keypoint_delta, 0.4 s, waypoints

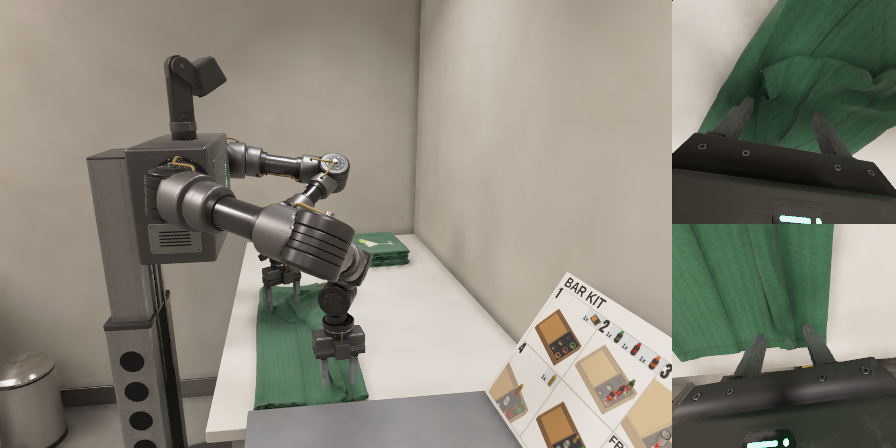R -3 632 931, 0 100 0, 98 0 21, 52. L -173 633 1341, 1 100 1, 83 -1 56, 82. Base. Camera 1470, 0 27 96, 100 2 0

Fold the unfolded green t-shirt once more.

R503518498 L494516496513496509503504503 B500500500
